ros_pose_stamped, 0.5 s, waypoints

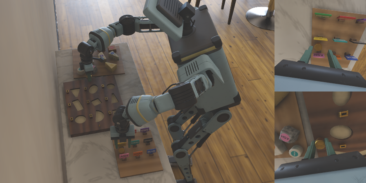R 633 -112 52, 0 -1 -100, -23 97 -1, 31. L 452 436 79, -1 -1 -100, -100 -1 1, 50. Base. Camera 478 1524 1441, -6 -73 -68, -100 7 1
right_pose: {position: {x: 0.6325, y: -0.1123, z: 0.0516}, orientation: {x: -0.114, y: 0.993, z: -0.004, w: 0.000}}
right_gripper: {position: 0.0308}
left_pose: {position: {x: 0.4522, y: 0.4365, z: 0.0787}, orientation: {x: 0.711, y: -0.703, z: 0.000, w: 0.006}}
left_gripper: {position: 0.0504}
base: {forward: 0.0000, left: 0.0000, turn_left: 0.000}

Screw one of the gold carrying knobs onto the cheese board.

right_pose: {position: {x: 0.6324, y: -0.1122, z: 0.0492}, orientation: {x: -0.114, y: 0.993, z: -0.004, w: 0.000}}
right_gripper: {position: 0.0209}
left_pose: {position: {x: 0.4583, y: 0.4394, z: 0.0667}, orientation: {x: 0.711, y: -0.703, z: 0.000, w: 0.006}}
